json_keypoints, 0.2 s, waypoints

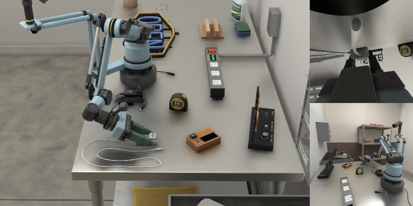R 380 -247 26, 55 67 -50, -77 63 0, 41. Camera 1464 -1047 1053, -66 51 -55, 62 78 -2
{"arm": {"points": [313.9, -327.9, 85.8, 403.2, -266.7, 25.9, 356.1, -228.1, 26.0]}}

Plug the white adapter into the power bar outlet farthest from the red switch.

{"arm": {"points": [313.9, -327.8, 86.0, 399.2, -263.4, 25.9, 360.1, -231.4, 26.0]}}
